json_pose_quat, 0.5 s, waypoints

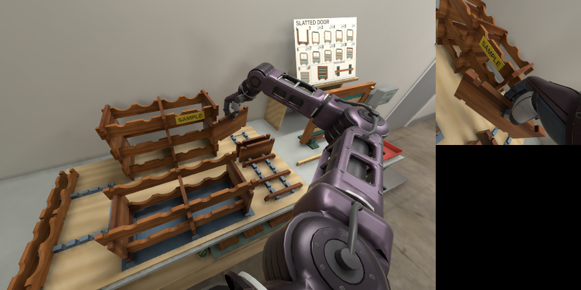R 475 -452 1087, 1 -1 -100, 100 -2 1, 7, tips 12 30 104, 21 49 105, 5 50 104, -9 36 47, -18 35 43. Base. Head -42 42. Camera 113 -60 1419, 55 -49 -67, -66 -75 0
{"arm": {"position": [0.475, -0.452, 1.087], "rotation": [0.006, 0.715, 0.699, 0.000], "gripper": 0.007, "thumb": [0.012, 0.030, 0.104], "index": [0.021, 0.049, 0.105], "middle": [0.005, 0.050, 0.104], "ring": [-0.009, 0.036, 0.047], "little": [-0.018, 0.035, 0.043]}, "base": [0.000, 0.000, 0.000], "head": [-0.727, 0.734]}

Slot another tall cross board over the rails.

{"arm": {"position": [0.474, -0.319, 1.110], "rotation": [0.001, 0.561, 0.828, 0.000], "gripper": 0.000, "thumb": [0.015, 0.050, 0.095], "index": [0.018, 0.038, 0.100], "middle": [0.004, 0.040, 0.100]}}
